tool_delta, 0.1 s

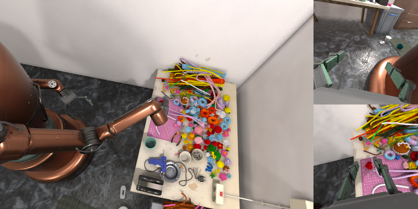R 83 950 469, 11 70 71, 99 1 -16, 54. L -464 1109 433, 66 54 -53, -64 4 -76, 138. Camera 1437, 5 91 42, 100 -6 0

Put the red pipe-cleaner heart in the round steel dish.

R499501502500501500500 L497500503500500500500
